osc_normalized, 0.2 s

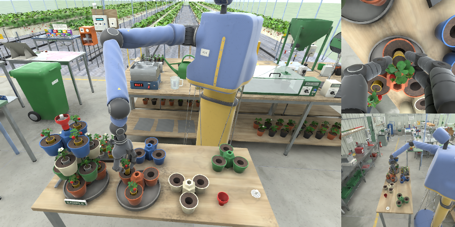R 877 -118 145, -1 0 -100, -100 0 1, 24, tips 0 -24 177, 15 23 178, -15 22 178. Base. Camera 1279 432 895, -70 -47 -54, -56 83 1

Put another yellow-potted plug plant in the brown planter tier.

[0.002, -0.001, -0.101, 0.000, 0.000, 0.000, 0.89, 0.000, 0.000, 0.000, 0.000, 0.000, 0.000, 0.000, 0.000, 0.000, 0.000, 0.000, 0.000]
